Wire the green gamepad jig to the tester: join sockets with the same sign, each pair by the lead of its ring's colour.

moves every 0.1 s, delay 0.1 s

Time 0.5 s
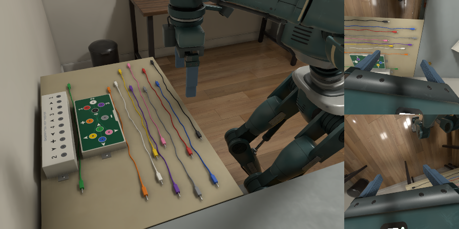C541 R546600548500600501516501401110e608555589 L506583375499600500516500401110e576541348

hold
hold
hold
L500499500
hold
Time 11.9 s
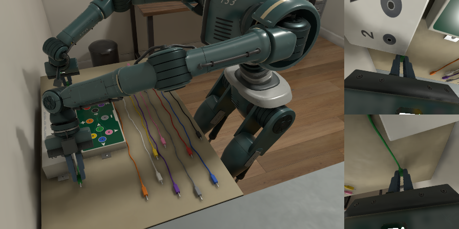C541 R396650477486591538405497470010e452578509 L437651363512591461593503536010e499576372

R503467482483505498500 L501471521515495510500
R502469482482505498500 L502473521515495510500
R502471482481505499500 L502474521516495510500
R502472482481505499500 L502474521516495511500
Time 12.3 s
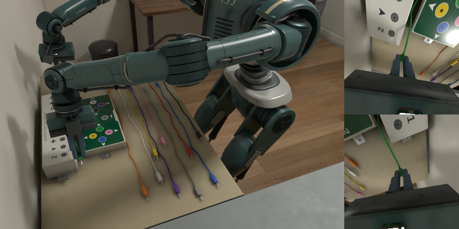C541 R397636469489599512403492478010e452572518 L437638373499599483589508544010e507566360

R502473482482505498500 L502476521515495511500
R502475482482504498500 L502479521515495510500
R501479482482504499500 L501482521515495510500
R501482482481505499500 L501485521515495510500
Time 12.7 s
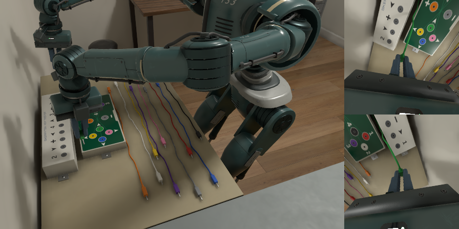C541 R398625461492599485401490487010e453570524 L438628382483598505584511553010e516563351

R502486482481505498500 L502488521516496510500
R502489482482505498500 L502491521516496510500
R501492482482504499500 L502494521515495511500
R501495482482504499500e503509513 L502497520515495511500
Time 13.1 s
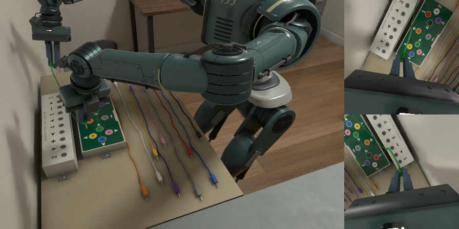C541 R399619453492591459401490497010e454573530 L439624391467591526578511562010e524565343

R502500484482505498500e503511512 L501500520515495510500
R502502483482505499500 L501502520515495510500
R501505484482505499500 L502505520515495510500
R501507484482504499500 L502507519515495511500
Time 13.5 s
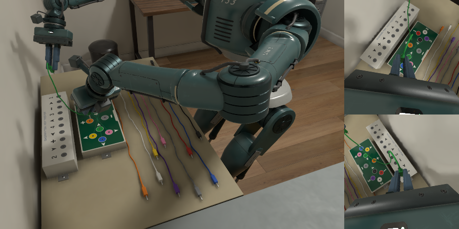C541 R400620445490577436401493507010e456579536 L440625400451576542571507570010e530571338

R501510484482504499500 L502510518515495511500e510515493
R501514486482505499500 L502515517515496510500
R501524490484504499500 L501524513513496509500
R501533492487503499500 L501532509510497507500
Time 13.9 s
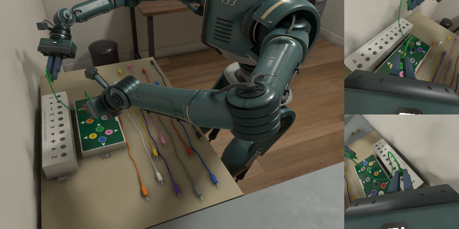C541 R400627439487558419401497514010e458591539 L440632407437557553566502575010e534580337

R500533495491502499500 L500532504507498505500
R500526499495502500500 L500526501504499503500
R500515500 L500515500
hold
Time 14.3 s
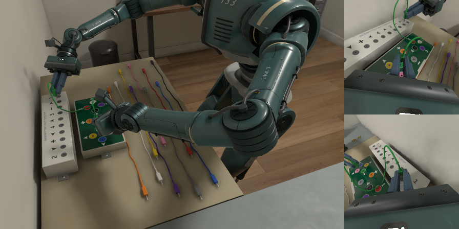C541 R400638438485550415402500517010e461600538 L440643409434550556564500577010e534588337

L500500500
hold
hold
R503501501 L501502502
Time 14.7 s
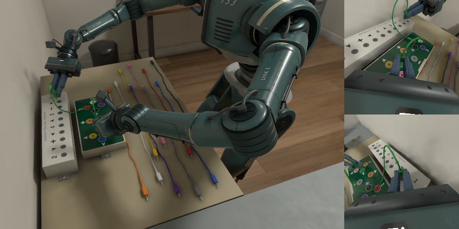C541 R400638438485550415401499517010e461600538 L440643409434550556564500577010e534588337

R505501501 L501504503
R504502500 L501505502
L501505501
R500503500 L500505500
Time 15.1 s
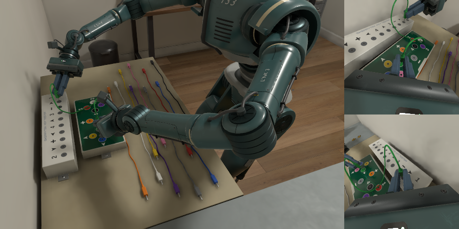C541 R401639438485550415401500517010e461601539 L441645410434550556564500577010e534590338

R500504500 L500505500
R500505501 L500506500e500502501
R500505501 L500505499e500502501
L501504499e500500500
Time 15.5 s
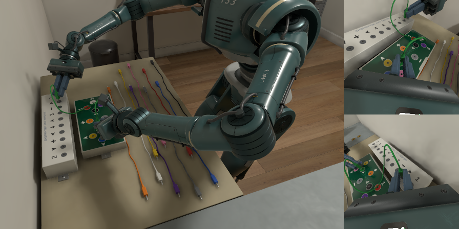C541 R401640438485549414401499517010e461601538 L441646410433549556564500577010e534591338

Le500500500
hold
hold
R501508502502499499500 L501509499e499502501
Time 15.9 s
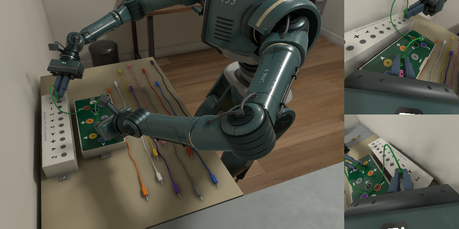C541 R401640438485549414402499517010e461602538 L441646409433549556564500577010e534591338

R501514502 L502515499498500498500e498504502
R501519503503500499500 L502518498e497506503
R501520503 L502521498498499496500e497506503
R501522504505500498500 L502523498e496504503
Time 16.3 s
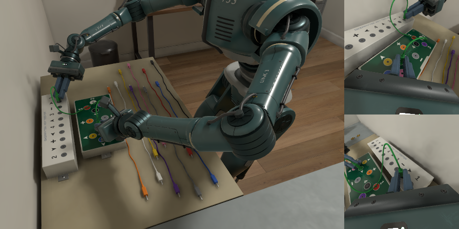C541 R401642438484549414401498517010e462603537 L441648410432548556564501577010e534591339

R501522504 L503521498497500495500e497502502
R501521504 L503522497e498504502
R501520504 L503521498e498505502
R501516503504499498500 L502517498498500495500e498504502
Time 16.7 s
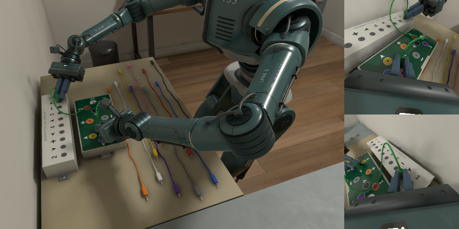C541 R401643438484549414402499518010e462604537 L441649410432548556564501577010e533592339

R501510502503499498500 L501511499498500496500e501502500
R501504501 L500505499498500497500
R500498500502500499500 L500499500499500498500
R501497500 L500498500
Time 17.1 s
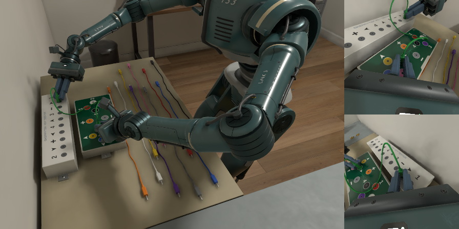C541 R401643438485550415401500517010e462603537 L441649410433549556564500577010e534592339

R501497500500500500500
hold
L500498500
R501497500500499500510 L500498500500500500510
R501498500500499500508 L500499500500500501508
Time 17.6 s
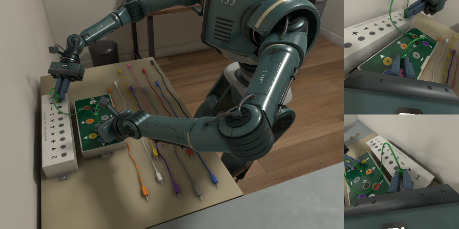C541 R401643438485550415401500517010e461602537 L441649410434550555564500577010e534591339

R500501501 L500500500
hold
hold
hold
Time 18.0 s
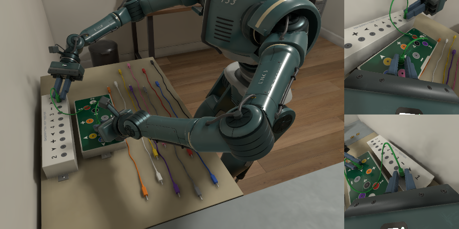C541 R401643438486550415401500516018e461602537 L441649410433550555564500577018e534592339

hold
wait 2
R502492507 L506492495
R504484515 L513485489499500499500
R511482519505499500500 L521483486496501496500
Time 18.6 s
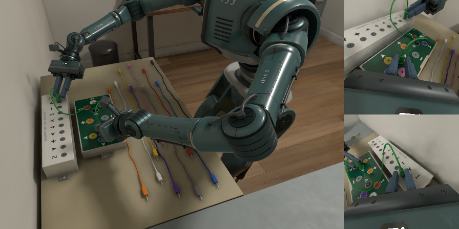C541 R402639441486550415401500517018e462600541 L443645407433550555564501577018e537589336

R519486518511498501500 L526487486492502493500
R525491515515497501500 L527492486488503491500
R528496513517496501500 L528496487486504490500e512478493
R529498513518496501500 L528497487485504490500e508480496
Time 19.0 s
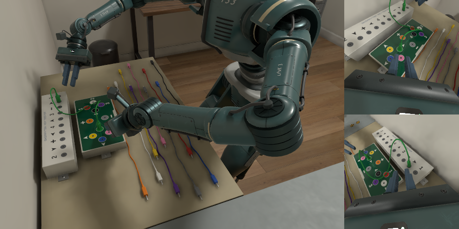C541 R412635448488567427401495512018e463589549 L455641401443567548567505574018e544580332

R529497513518496501500e499475506 L528498487485504489500e507482497
R529497512518496501500e499486502 L528498487485504489500e505483498
R529497513518496501500e499483501 L528497487485504489500
R529498513518496501500e497481497 L528497487485504489500
